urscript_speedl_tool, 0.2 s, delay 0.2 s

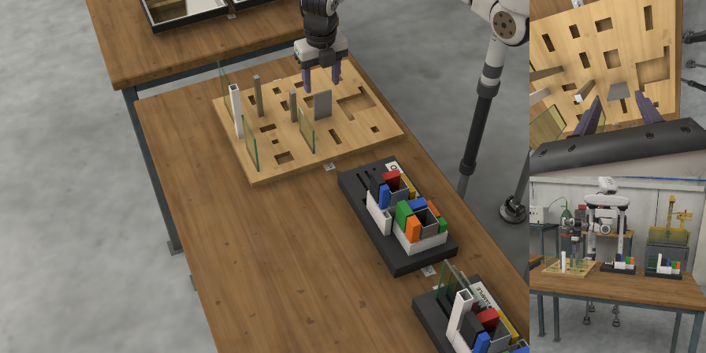R 52 964 1147, -1 100 0, 94 1 34, 59. Base. Camera 1071, -6 74 67, 100 8 0

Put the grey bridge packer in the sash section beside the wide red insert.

speedl(in_tool([0.000, -0.002, 0.002, 0.00, 0.00, 0.00]), a=5)
rq_move(118)
set_base([0.000, 0.000, 0.00])
